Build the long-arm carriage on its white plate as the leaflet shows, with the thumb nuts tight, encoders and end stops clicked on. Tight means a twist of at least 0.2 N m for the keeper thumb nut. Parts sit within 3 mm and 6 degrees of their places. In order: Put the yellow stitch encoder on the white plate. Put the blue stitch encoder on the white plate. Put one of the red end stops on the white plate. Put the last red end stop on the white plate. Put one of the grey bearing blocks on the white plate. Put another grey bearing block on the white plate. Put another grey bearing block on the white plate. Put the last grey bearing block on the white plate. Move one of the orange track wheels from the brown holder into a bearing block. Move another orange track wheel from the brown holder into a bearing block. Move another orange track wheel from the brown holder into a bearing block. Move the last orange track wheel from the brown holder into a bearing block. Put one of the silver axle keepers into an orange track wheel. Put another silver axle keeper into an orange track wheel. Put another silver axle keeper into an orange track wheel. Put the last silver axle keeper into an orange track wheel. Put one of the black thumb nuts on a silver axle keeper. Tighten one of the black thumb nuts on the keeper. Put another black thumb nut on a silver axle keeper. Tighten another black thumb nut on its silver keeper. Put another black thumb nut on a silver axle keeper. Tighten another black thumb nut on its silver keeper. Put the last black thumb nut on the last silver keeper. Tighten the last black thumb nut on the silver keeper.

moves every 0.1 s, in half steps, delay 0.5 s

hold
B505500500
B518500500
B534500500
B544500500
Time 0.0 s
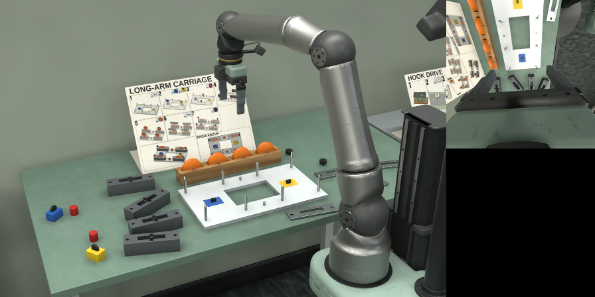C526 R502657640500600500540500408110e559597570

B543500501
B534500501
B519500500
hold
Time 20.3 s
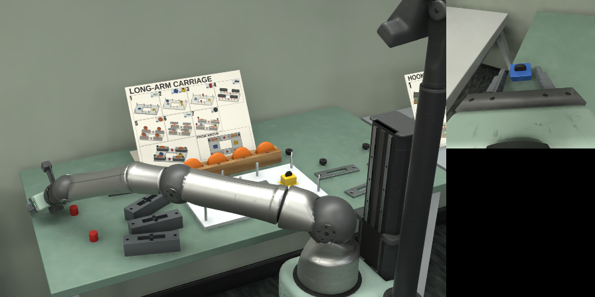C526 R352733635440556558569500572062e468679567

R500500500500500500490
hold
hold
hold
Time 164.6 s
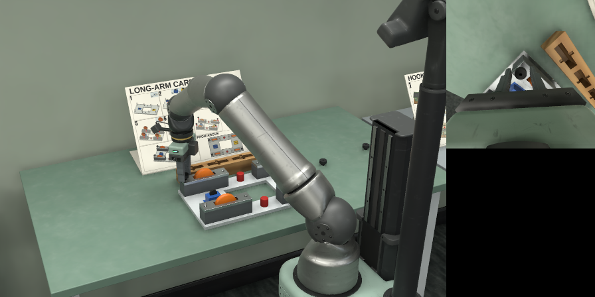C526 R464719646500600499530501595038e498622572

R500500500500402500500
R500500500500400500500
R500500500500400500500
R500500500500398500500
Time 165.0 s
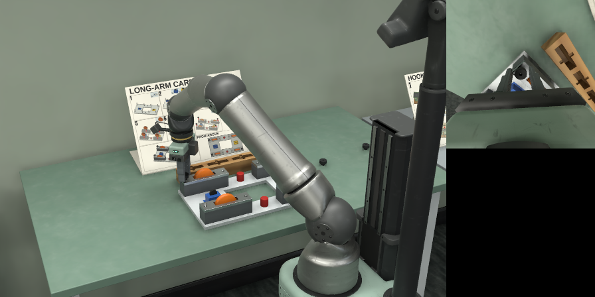C526 R464719646500600499522501597035e499622572

R501500498500398500500
R502500501500400500500e529492520
R500500500500400500500
R500500500500400500500
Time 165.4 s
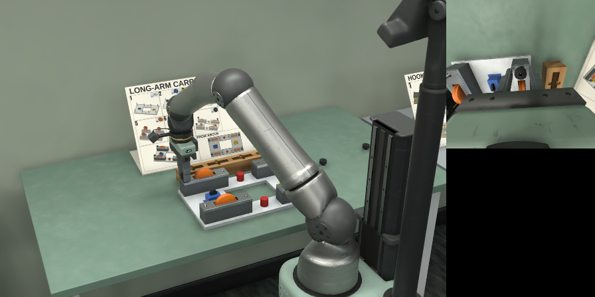C526 R464719646501600500450500587035e503620575

R500500500500400500500
R501500503498400499500
R500500500498398499500
R498500499500398500500
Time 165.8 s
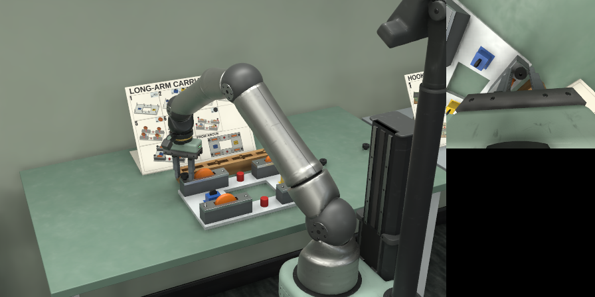C526 R465719646500600501403500526035e508618579

R500498500500400500500
R500500500500400500500
R500500500500400500500e527502524
R500500500500398500500
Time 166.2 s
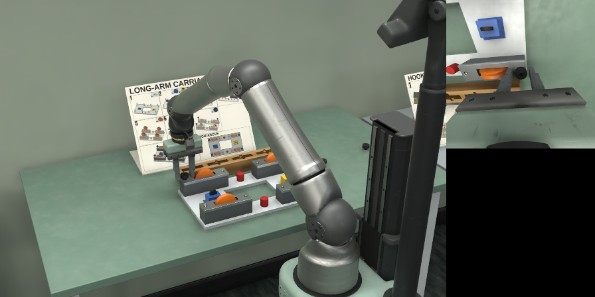C526 R465719646500600500413500450035e513617583

R499500502500398500500
R498500499500400500500
R500500500500400500500
R502500501500400500500
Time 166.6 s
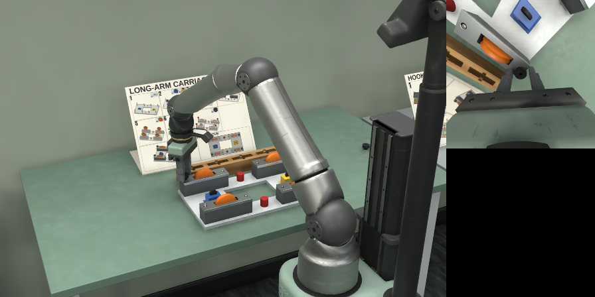C526 R464719646500600501474501403035e518617587

R500500500500400500500
R500502500500400500500
R500502500500398500500
R500500500500398500500
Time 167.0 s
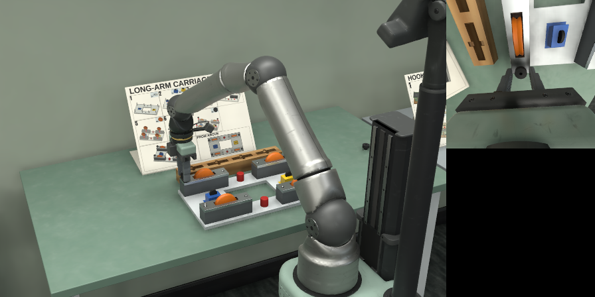C526 R464718646500600500550500413035e523618591

R500500500500400500500e526514526
R500500500500408500500
R500500500500444500500
R499500497500482500500
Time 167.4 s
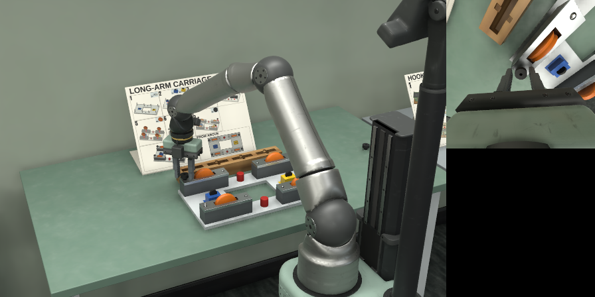C526 R464719646500600500597500474035e528619596

hold
hold
hold
hold
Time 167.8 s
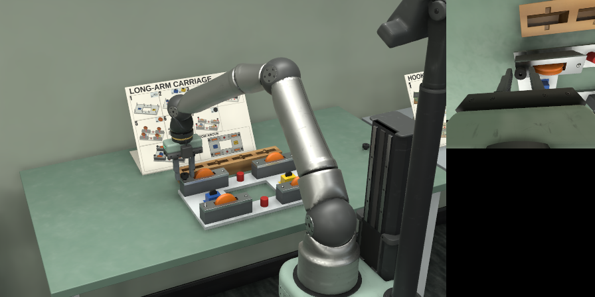C526 R465719646500600500590500544035e533622601

R500500500500500500465
hold
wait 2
R498500499499522502500
R498500499499564502500
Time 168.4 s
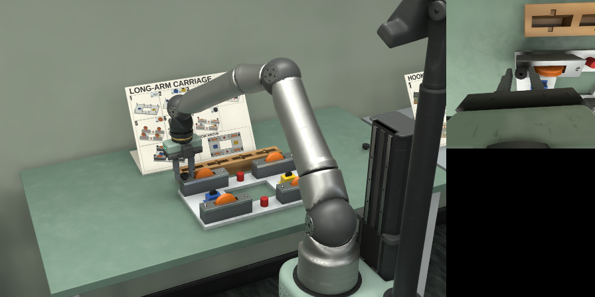C526 R464719646500600500589500546035e533622601

R498500499500592500500
R498500499500600500500
R500500500500602500500
R500500500500602500500
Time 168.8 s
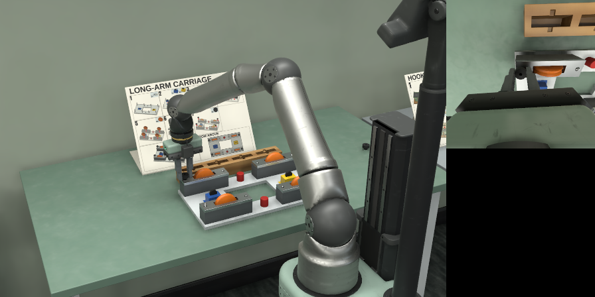C526 R465719646500600500589500546023e533622601

R499500502500602500500
R499500502500600500500
R499500502500600500500
R500500500500600500500e484496485
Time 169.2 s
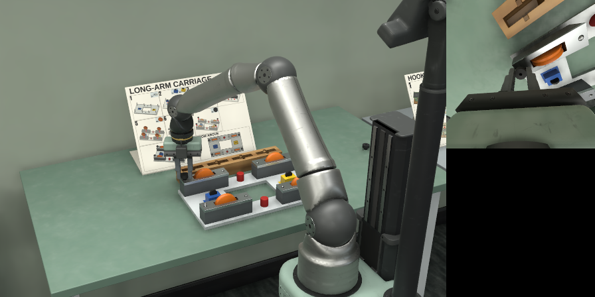C526 R465719646500600500599500486023e529620597

R500500500500602500500
R500500500500602500500
R500500500500600500500
R500500500500600500500
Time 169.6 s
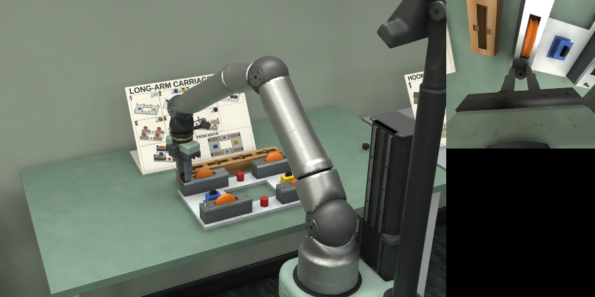C526 R465719646500600500560500420023e524618592

R500500500500602500500
R500500500500600500500
R500500500500600500500
R500500500500602500500
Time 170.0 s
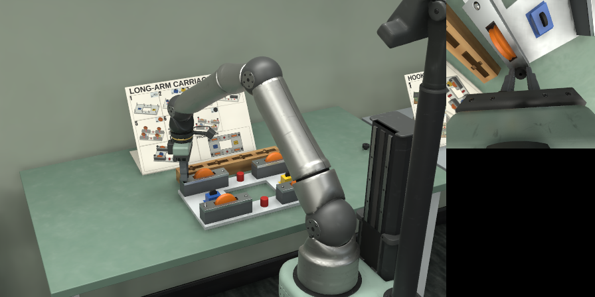C526 R465719646500600500486500401023e520617588

R500500500500600500500
R500500500500600500500e482502486
R500500500500602500500
R500500500500602500500
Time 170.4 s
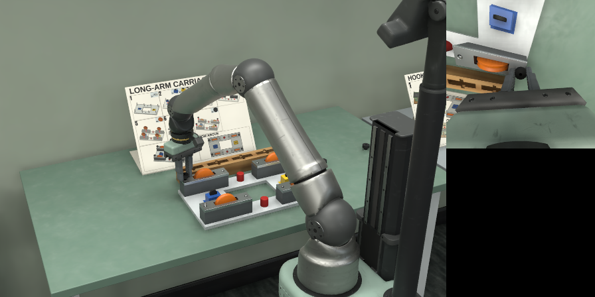C526 R465719646500600500420500440023e515617584

R500500500500600500500
R500500500500600500500
R500500500500602500500
R500500500500600500500
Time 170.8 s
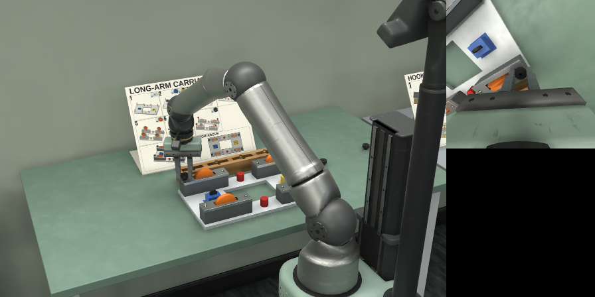C526 R465719646500600500401500514023e510618580

R498500499500600500500
R498500499500602500500
R498500499500578500500e486508492
R498500499500536500500
